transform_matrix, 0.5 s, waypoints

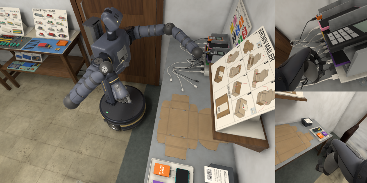R 419 -399 1040, 24 24 -94, 71 -70 0, 13, tips 17 28 106, 17 67 108, 6 43 74, -10 40 66, -22 39 60. L 680 284 859, 27 11 -96, 38 -93 0, 0, tips 17 -37 105, 19 -55 107, 6 -45 62, -10 -42 56, -22 -42 51. Base. Camera 768 -862 1804, -34 54 -77, 88 46 -6
right matrix: 0.662 0.711 0.237 0.419 0.668 -0.704 0.242 -0.399 0.339 -0.002 -0.941 1.040; gripper: 0.013; thumb: 0.017 0.028 0.106; index: 0.017 0.067 0.108; middle: 0.006 0.043 0.074; ring: -0.010 0.040 0.066; little: -0.022 0.039 0.060
left matrix: 0.886 0.376 0.272 0.680 0.361 -0.927 0.106 0.284 0.292 0.005 -0.956 0.859; gripper: 0.000; thumb: 0.017 -0.037 0.105; index: 0.019 -0.055 0.107; middle: 0.006 -0.045 0.062; ring: -0.010 -0.042 0.056; little: -0.022 -0.042 0.051
base: 0.000 0.000 0.000

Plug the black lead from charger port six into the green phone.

right matrix: 0.662 0.711 0.237 0.419 0.668 -0.703 0.242 -0.399 0.339 -0.002 -0.941 1.040; thumb: 0.017 0.027 0.106; index: 0.017 0.068 0.107; little: -0.021 0.039 0.060
left matrix: 0.885 0.375 0.276 0.688 0.360 -0.927 0.106 0.286 0.295 0.005 -0.955 0.861; thumb: 0.020 -0.053 0.095; index: 0.023 -0.038 0.096; middle: 0.006 -0.045 0.063; little: -0.021 -0.041 0.052
